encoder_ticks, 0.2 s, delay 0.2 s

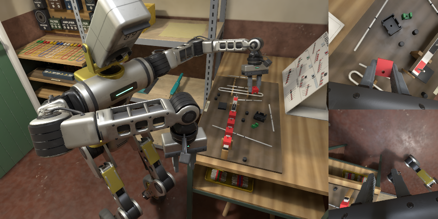R joints 116 19 -102 85 -65 89 96, 455 -50 1010, 0 0 -100, -54 -84 0, 35. L joints 119 103 -107 87 -81 89 -51, 336 571 920, 28 -20 -94, -60 -80 -1, 28. Torso joints 336. Base. Camera 743 -359 1547, -60 52 -61, 68 73 -5
3373,2261,885,3014,1310,3064,3139,35,3402,3216,836,3034,1124,3058,1462,28,336,0,0,2048

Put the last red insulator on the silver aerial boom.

3372,2261,884,3016,1309,3062,3140,35,3420,3273,865,3195,1170,3165,1326,0,337,0,0,2048
